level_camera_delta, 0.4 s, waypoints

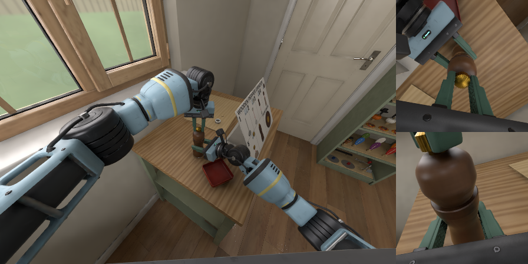R -2 486 423, -76 33 56, 59 0 81, 46. L 3 380 420, -1 100 -1, -100 -1 4, 23. Base. Camera 566, 0 69 72, 100 0 0

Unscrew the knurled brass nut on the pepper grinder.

R500500500500500500490 L500499500502398500477 B500500500
